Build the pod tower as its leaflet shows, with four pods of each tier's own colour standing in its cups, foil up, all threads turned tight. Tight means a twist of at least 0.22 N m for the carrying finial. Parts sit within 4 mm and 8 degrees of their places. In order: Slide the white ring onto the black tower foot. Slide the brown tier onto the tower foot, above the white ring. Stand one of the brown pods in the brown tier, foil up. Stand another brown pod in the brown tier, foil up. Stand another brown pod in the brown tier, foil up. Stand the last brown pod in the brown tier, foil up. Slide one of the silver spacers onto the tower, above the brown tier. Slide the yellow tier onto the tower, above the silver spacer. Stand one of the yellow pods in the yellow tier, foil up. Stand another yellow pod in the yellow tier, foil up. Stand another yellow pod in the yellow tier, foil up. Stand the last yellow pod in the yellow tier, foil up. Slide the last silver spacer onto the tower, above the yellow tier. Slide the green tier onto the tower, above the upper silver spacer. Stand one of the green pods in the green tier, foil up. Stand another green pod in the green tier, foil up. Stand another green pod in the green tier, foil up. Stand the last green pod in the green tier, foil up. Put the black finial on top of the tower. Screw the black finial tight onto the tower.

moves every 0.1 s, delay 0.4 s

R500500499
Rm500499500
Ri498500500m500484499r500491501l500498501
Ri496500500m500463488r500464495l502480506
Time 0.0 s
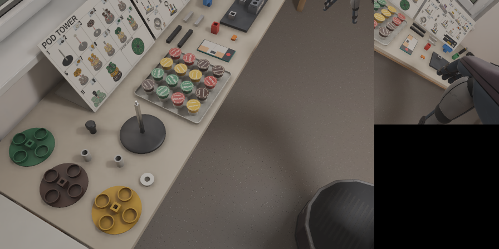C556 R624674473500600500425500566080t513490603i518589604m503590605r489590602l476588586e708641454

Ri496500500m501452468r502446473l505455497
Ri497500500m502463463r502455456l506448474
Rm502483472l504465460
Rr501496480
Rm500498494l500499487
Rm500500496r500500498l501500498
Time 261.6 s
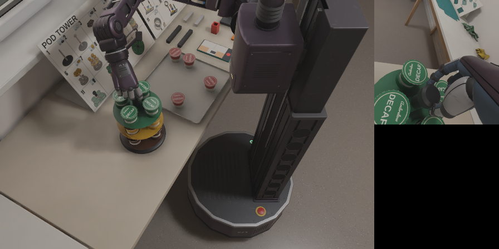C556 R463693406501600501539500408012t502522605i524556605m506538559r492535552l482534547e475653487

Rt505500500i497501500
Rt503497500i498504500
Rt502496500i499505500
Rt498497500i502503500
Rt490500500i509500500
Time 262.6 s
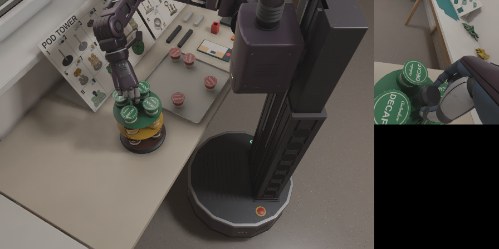C556 R463693406501600501539500408023t511514605i515563605m506538559r492535552l482534547e475652487

Rt512516498i491484495
Rt513510499i492487496
Rt513510499
Rt514510498i492487495
Rt514511497i492486495
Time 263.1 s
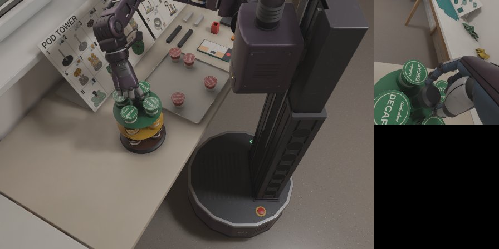C556 R463693406501600501539500408008t499525604i528554605m506538559r492535552l482534547e475652487

Rt514513496i492486494
Rt514514496i493485495
Ri494485495
Rt511517495
Rt510518495
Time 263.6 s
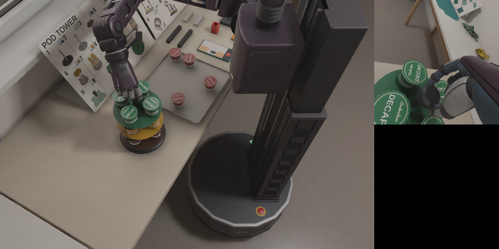C556 R463693406501600501539500408012t503521605i523556605m506538559r492535552l482534547e475652487

Rt504498500i498503500
Rt503496500i499505500
Rt499496500i500505500
Rt493498500i506502500
Rt486502500i513498500
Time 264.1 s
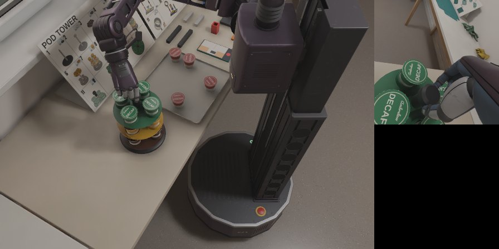C556 R463693406501600501539500408017t512518605i513558605m506538559r492535552l482534547e475653487

Rt483506500i516494500
Rt488508499i512493499
Rt498511500i503490499
Rt507515499i494486497
R501500499t512517498i491484495
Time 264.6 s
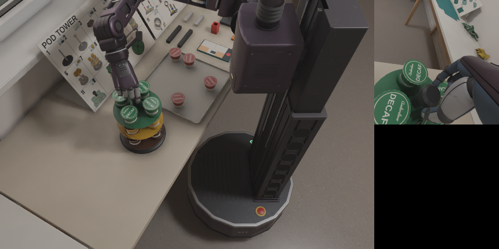C556 R463693406501600501539500408023t508514605i518562605m506538559r492535552l482534547e475653487

Rt513511499i492487496
Ri492487496
Rt513510498
Rt513511497i491487495
Rt514513496
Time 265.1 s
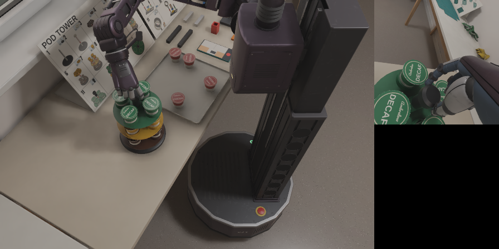C556 R463693406501600501539500408008t499525605i528554605m506538559r492535552l482534547e475652487

Ri492486494
Rt513516495i494485494
Ri495484495
Rt509518495
Rt503500499i498502500
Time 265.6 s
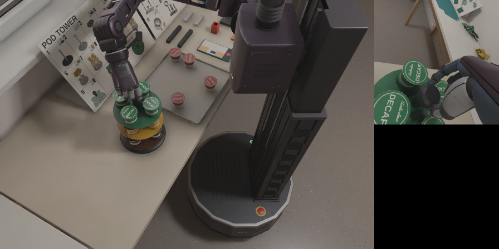C556 R463693406501600501539500408014t504520605i521556605m506538559r492535552l482534547e475653487

Rt501497499i499505500
Rt500496500
Rt496497500i504503500
Rt489500500i511500500
Rt484505500i516496500
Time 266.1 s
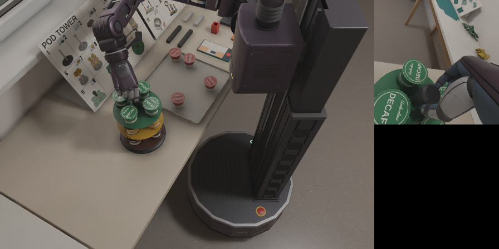C556 R463694406501600501539500408017t514518605i512558605m506538559r492535552l482534547e475653487

Rt485507500i515493500
Rt493510500i506491499
Rt504514500i497487498
Rt511517499i491484496
Rt514511499
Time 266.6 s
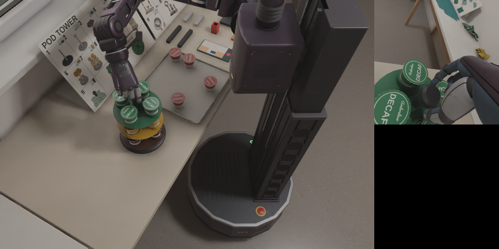C556 R463693406501600501539500408022t504515604i522562605m506538559r492535552l482534547e475653487

Ri492487496
Rt513510498i492487495
Rt513511498i492487495
Rt513512496i492486494
Rt513514496
